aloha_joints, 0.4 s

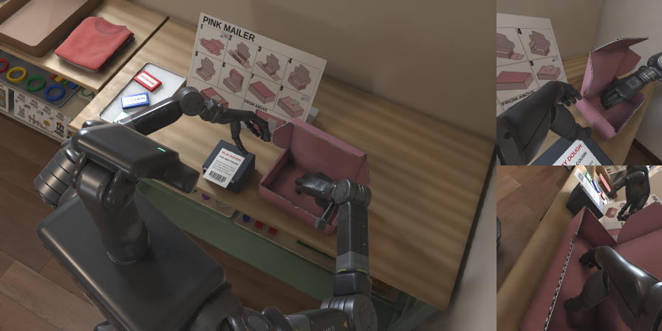R joints 45 20 -50 73 71 -63 -65, 516 -47 756, 18 2 -98, -1 100 1, 85, tips 15 -4 124, 19 95 125, 4 96 125, -12 97 122, -28 97 106. L joints 24 41 -24 97 80 -51 17, 492 160 867, -11 -70 -70, -98 20 -5, 62, tips 15 -8 125, 22 -85 125, 4 -85 125, -12 -86 121, -26 -82 111. Torso joints 296. Base. Camera -81 -317 1924, 40 35 -84, 67 -74 1
[0.421, 0.714, -0.419, 1.691, 1.389, -0.899, 0.290, 0.64, 0.015, -0.008, 0.125, 0.022, -0.085, 0.125, 0.004, -0.085, 0.125, -0.012, -0.086, 0.121, -0.026, -0.082, 0.111, 0.788, 0.351, -0.877, 1.268, 1.241, -1.100, -1.126, 0.88, 0.015, -0.004, 0.124, 0.019, 0.095, 0.125, 0.004, 0.096, 0.125, -0.012, 0.097, 0.122, -0.028, 0.097, 0.106, 0.296, 0.000, 0.000, 0.000]

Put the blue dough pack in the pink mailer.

[0.404, 0.741, -0.400, 1.700, 1.388, -0.898, 0.315, 0.65, 0.015, -0.008, 0.125, 0.021, -0.086, 0.125, 0.004, -0.086, 0.126, -0.012, -0.086, 0.121, -0.027, -0.088, 0.109, 0.777, 0.347, -0.880, 1.244, 1.248, -1.094, -1.153, 0.86, 0.015, -0.002, 0.124, 0.021, 0.095, 0.126, 0.004, 0.095, 0.125, -0.012, 0.096, 0.122, -0.028, 0.096, 0.106, 0.296, 0.000, 0.000, 0.000]
